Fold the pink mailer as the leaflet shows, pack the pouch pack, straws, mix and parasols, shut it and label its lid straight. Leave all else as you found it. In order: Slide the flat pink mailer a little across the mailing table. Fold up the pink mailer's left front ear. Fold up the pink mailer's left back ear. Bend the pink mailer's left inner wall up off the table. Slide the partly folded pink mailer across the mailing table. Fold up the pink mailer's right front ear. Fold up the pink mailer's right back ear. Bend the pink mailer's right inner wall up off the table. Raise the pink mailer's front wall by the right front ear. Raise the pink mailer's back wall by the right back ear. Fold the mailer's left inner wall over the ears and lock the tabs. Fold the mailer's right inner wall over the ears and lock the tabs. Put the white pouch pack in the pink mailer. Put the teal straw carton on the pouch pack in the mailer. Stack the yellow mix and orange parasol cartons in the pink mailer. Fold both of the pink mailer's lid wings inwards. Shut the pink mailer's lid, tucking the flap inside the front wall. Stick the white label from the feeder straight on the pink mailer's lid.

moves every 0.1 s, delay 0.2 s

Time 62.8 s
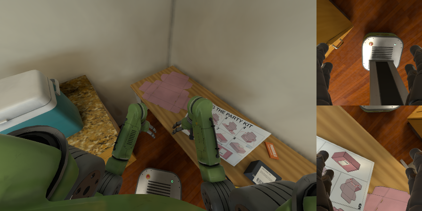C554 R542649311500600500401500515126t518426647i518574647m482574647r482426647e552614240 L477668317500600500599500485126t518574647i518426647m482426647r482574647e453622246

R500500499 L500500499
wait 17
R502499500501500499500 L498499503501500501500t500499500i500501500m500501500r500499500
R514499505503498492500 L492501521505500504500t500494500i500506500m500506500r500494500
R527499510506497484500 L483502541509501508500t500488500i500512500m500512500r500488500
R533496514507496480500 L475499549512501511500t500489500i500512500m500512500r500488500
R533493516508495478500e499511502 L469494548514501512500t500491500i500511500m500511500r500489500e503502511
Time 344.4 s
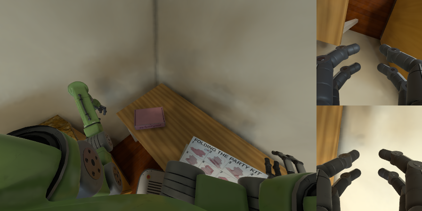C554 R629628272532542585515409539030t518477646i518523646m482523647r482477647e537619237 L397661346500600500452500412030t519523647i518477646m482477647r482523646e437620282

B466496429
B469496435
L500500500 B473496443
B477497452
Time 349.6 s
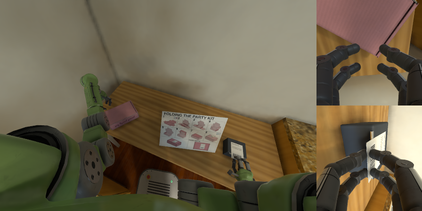C554 R633694282532542585515409540000t518492647i518507647m482508647r482492647e542638237 L395671374500600500452500412030t519523647i518477646m482477647r482523646e429614305

R501484500i500486493m500486493
R502479501
R503474504
R503470506t500507497
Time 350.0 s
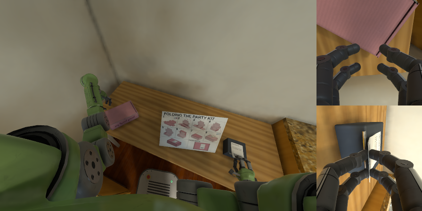C554 R633689282532543584516410540000t518494646i518506646m482506647r482494646e540636236 L395671374500600500452500412030t519523647i518477646m482477647r482523646e429614304

R504468507
R503474506
R501487503
R501497500
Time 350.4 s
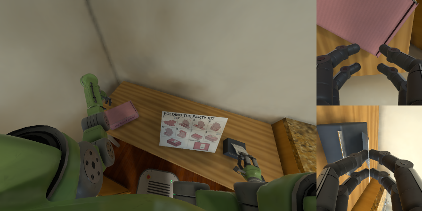C554 R634676286533543584515410540000t518494646i518505646m482506647r482494646e539634236 L395671374500600500452500412030t519523647i518477646m482477647r482523646e429614305

hold
hold
hold
hold
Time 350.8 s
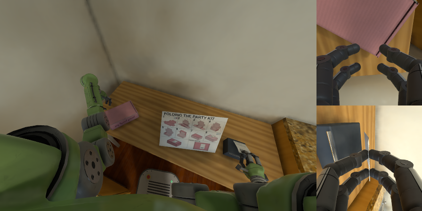C554 R635674286532543584515410540000t518494646i518505646m482506647r482494646e539634236 L395671374500600500452500412030t519523647i518477646m482477647r482523646e429614304

hold
R501500500
hold
hold
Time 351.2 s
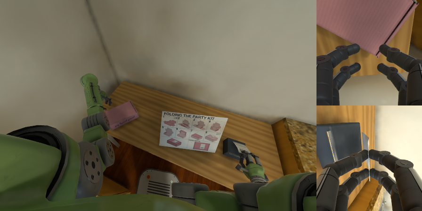C554 R635674286532542585515409540000t518494646i518505646m482506647r482494646e539634236 L395671374500600500452500412030t519523647i518477646m482477647r482523646e429614304

hold
R500479503501499500500
R501459510500497500500
R502458526499494500500
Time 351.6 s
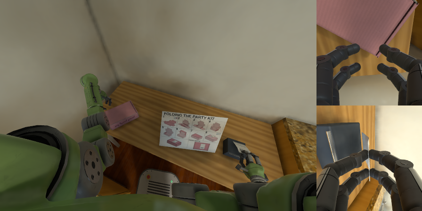C554 R635671287532542585515409539000t518494646i518505646m482506647r482494646e538633236 L395671374500600500452500412030t519523647i518477646m482477647r482523646e429614304

R503468540500490500500
R504472548500488500500
R504473549500488500500
R504473549500488500500
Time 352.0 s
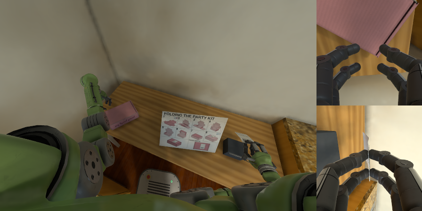C554 R635655303521543588510410542000t518494646i518505646m482506647r482494646e547632234 L395671374500600500452500412030t519523647i518477646m482477647r482523646e429614305

R502473548500487500500
R498473546500488499500
R493474543500489500500
R486475539499489500500
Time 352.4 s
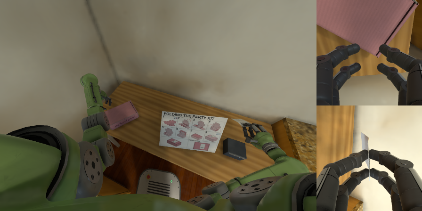C554 R634644324505544590502410544000t518494646i518505646m482506647r482494646e561630239 L395671374500600500452500412030t519523647i518477646m482477647r482523646e428614304

R480476535499490500500
R473478531500491500500
R466479528500491500500
R460480524500492500500
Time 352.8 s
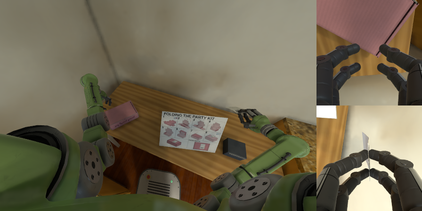C554 R626634340492545589496411545000t518494646i518505646m482506647r482494646e567626245 L395671374500600500452500412030t519523647i518477646m482477647r482523646e428614304

R455480521500492500500e491493503
R452481519500492500500e490493501 Le500498501
R451482519500493500500
R451483518500493500500
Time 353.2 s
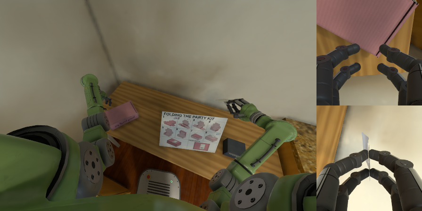C554 R606627350482546587490411544000t518494646i518505646m482506647r482494646e564624246 L395672374500600500452500412030t519523647i518477646m482477647r482523646e429615304

R451482518500492500500
R451481519500492501500
R451482518500493501500
R451483518500493500500
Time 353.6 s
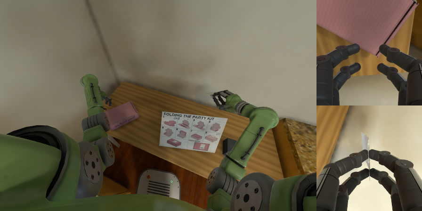C554 R584619359473546585485411544000t518494646i518505646m482506647r482494646e561623248 L395672374500600500452500412030t519523647i518477646m482477647r482523646e429615304

R451483518500493500500
R450485517500493500500
R450490515500494501500
R451495513500495501500
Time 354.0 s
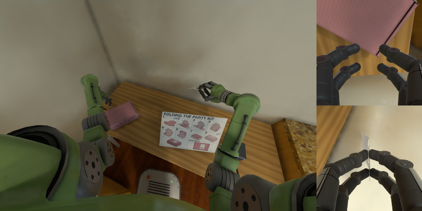C554 R562612367465547581481412542000t518494646i518505646m482506647r482494646e559620253 L395672374500600500452500412030t519523647i518477646m482477647r482523646e429615304

R450499511500495500500
R450505510500496500500
R450509508500497500500
R449515506
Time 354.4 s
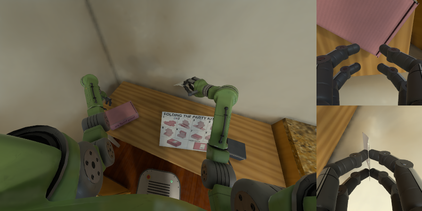C554 R539612372460547579478412542000t518494646i518505646m482506647r482494646e556620256 L395672374500600500452500412030t519523647i518477646m482477647r482523646e429615304

R449518505501499501500
R448520504501499501500
R449520504
R449521504500499500500
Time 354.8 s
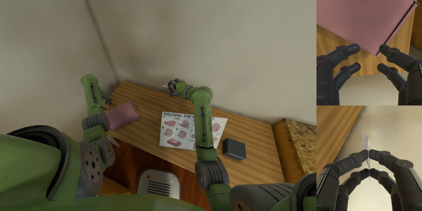C554 R516620375458547578478412541000t518494646i518505646m482506647r482494646e550622256 L395672374500600500452500412030t519523647i518477646m482477647r482523646e429615304

R449521504
R449521503500499500500
R449521503
R449521504500498500500
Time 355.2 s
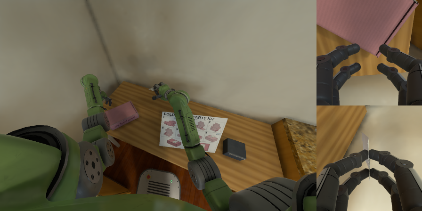C554 R494629377457547577477412541000t518494646i518505646m482506647r482494646e544624259 L395672374500600500452500412030t519523647i518477646m482477647r482523646e429615304

R449521504
R450521504
R450521504
R452523501500499501500
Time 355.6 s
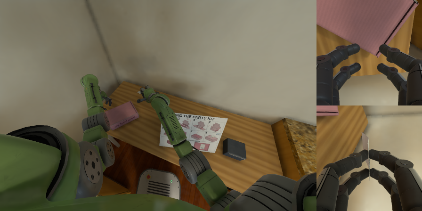C554 R471638379456547577476412540000t518494646i518505646m482506647r482494646e536624265 L395672374500600500452500412030t519523647i518477646m482477647r482523646e429615304

R454526498
R457529495
R458531491500499500500
R461535487
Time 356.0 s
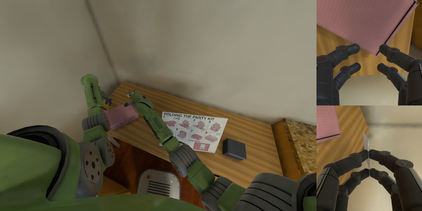C554 R450649379455547576476412540000t518494646i518505646m482506647r482494646e526623270 L395672373500600500452500412030t519523647i518477646m482477647r482523646e429615304

R463538485
R464540484
R467537484
R481522489
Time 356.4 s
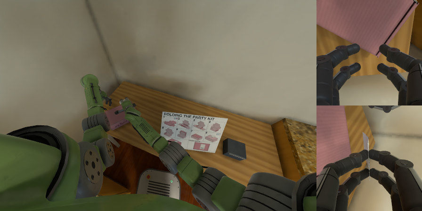C554 R432666373455547576476412540000t518494646i518505646m482506647r482494646e515623272 L395672373500600500452500412030t519523647i518477646m482477647r482523646e429615304

R495507496
hold
hold
R503499499
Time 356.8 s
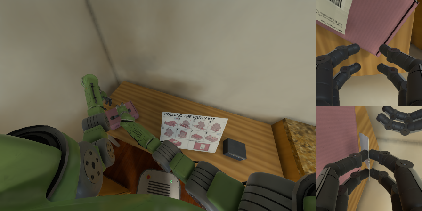C554 R427672371455547576476412540000t518494646i518505646m482506647r482494646e511622273 L396672373500600500452500412030t519523647i518477646m482477647r482523646e430615304

hold
R501503498t500511494i500483491m500481490r500517491 L501499498
R502509497t500512494i500482490m500480489r500518490 L502499497
R503512496r500519490
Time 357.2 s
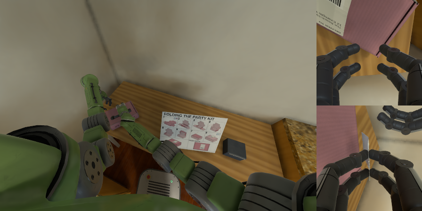C554 R427672370455547576476412540000t518494646i518505646m482506647r482494646e511622273 L396672373500600500452500412030t519523647i518477646m482477647r482523646e429615304

R503512496
R503510496 L508502501
R503510495 L519508506
R504511494 L526513510
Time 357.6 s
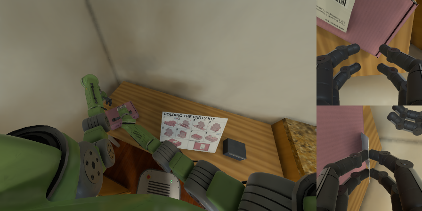C554 R428678369455547576476412540000t518494645i518505646m482506646r482495646e511624273 L397673374500600500452500412030t519523647i518477646m482477647r482523646e430615303

R505512494 L528514512
R505512493 L528514511
R504512493 L528514510
R503508495 L528515508
